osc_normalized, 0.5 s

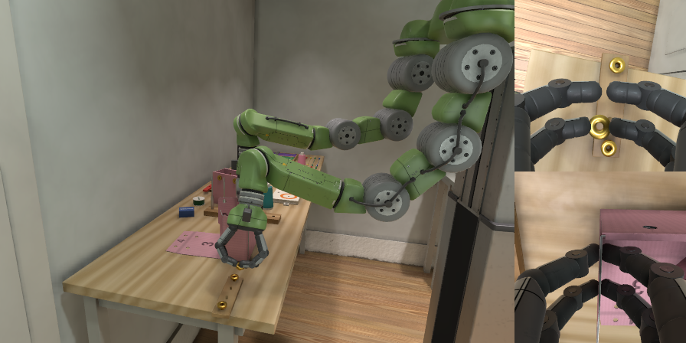R 585 -50 125, 0 0 -100, -2 100 0, 0, tips 19 -5 146, 18 7 146, -18 5 146, -18 -7 146. L 539 294 80, 9 42 -90, 99 6 12, 3, tips 18 12 128, 18 -7 127, -18 -15 131, -18 16 131. Base. Camera 403 958 487, 14 -96 -25, -99 -15 2

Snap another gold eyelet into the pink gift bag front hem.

[-0.001, 0.000, -0.019, 0.000, 0.000, 0.000, 1.00, 0.000, 0.000, 0.000, 0.000, 0.000, 0.000, 0.000, 0.000, 0.000, 0.000, 0.000, 0.000, -0.187, -0.192, 0.078, -0.329, -0.136, 0.335, 0.96, 0.000, 0.000, 0.000, 0.000, 0.000, 0.000, 0.000, 0.000, 0.000, 0.000, 0.000, 0.000, 0.000, 0.000, 0.000]
